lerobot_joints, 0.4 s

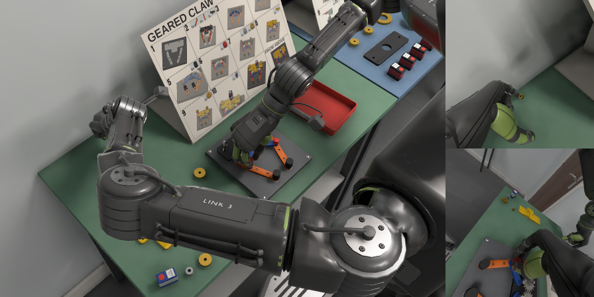R joints 87 24 -110 111 68 -36 15, 370 49 61, 2 -1 -100, 17 99 0, 6, tips 15 34 125, 23 55 125, 7 56 126, -10 42 56, -22 42 51. L joints 87 33 -115 70 63 -39 58, 648 223 36, -1 0 -100, -100 0 1, 55, tips 15 1 124, 15 -95 126, 6 -44 74, -10 -40 66, -22 -39 60. Torso joints 381. Base. Camera 16 492 915, 40 -40 -82, -70 -71 0
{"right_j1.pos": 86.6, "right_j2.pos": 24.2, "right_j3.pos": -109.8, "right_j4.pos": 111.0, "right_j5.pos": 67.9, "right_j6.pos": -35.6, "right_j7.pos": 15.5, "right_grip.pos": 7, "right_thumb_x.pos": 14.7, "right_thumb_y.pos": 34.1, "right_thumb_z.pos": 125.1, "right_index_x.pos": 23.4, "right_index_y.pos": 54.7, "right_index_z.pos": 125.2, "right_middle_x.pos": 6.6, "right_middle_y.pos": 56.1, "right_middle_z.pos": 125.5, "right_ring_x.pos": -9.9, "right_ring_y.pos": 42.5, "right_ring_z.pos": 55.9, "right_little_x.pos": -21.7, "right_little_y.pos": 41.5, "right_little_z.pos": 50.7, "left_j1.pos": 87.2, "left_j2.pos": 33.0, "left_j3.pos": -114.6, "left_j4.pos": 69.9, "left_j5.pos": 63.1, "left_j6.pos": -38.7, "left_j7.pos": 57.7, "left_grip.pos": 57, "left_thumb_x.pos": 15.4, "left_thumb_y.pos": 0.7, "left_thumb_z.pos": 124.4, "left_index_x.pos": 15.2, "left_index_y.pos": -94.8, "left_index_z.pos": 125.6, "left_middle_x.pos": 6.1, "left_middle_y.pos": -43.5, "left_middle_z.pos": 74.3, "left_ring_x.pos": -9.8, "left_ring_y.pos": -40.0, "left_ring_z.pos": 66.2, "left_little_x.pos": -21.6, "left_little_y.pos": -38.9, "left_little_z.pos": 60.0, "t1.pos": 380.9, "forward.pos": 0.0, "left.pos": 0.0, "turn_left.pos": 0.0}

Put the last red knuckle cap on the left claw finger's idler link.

{"right_j1.pos": 85.7, "right_j2.pos": 24.0, "right_j3.pos": -110.2, "right_j4.pos": 110.0, "right_j5.pos": 67.5, "right_j6.pos": -35.0, "right_j7.pos": 15.0, "right_grip.pos": 0, "right_thumb_x.pos": 15.4, "right_thumb_y.pos": 44.6, "right_thumb_z.pos": 121.9, "right_index_x.pos": 22.3, "right_index_y.pos": 50.0, "right_index_z.pos": 123.5, "right_middle_x.pos": 6.2, "right_middle_y.pos": 50.9, "right_middle_z.pos": 123.3, "right_ring_x.pos": -10.0, "right_ring_y.pos": 42.7, "right_ring_z.pos": 55.8, "right_little_x.pos": -21.0, "right_little_y.pos": 40.7, "right_little_z.pos": 51.2, "left_j1.pos": 87.2, "left_j2.pos": 33.0, "left_j3.pos": -114.6, "left_j4.pos": 70.0, "left_j5.pos": 63.1, "left_j6.pos": -38.7, "left_j7.pos": 57.7, "left_grip.pos": 57, "left_thumb_x.pos": 15.4, "left_thumb_y.pos": 1.0, "left_thumb_z.pos": 124.3, "left_index_x.pos": 15.3, "left_index_y.pos": -95.4, "left_index_z.pos": 125.5, "left_middle_x.pos": 6.1, "left_middle_y.pos": -42.8, "left_middle_z.pos": 74.3, "left_ring_x.pos": -9.8, "left_ring_y.pos": -40.0, "left_ring_z.pos": 66.5, "left_little_x.pos": -21.4, "left_little_y.pos": -39.3, "left_little_z.pos": 59.8, "t1.pos": 380.9, "forward.pos": -0.1, "left.pos": -0.2, "turn_left.pos": 0.0}
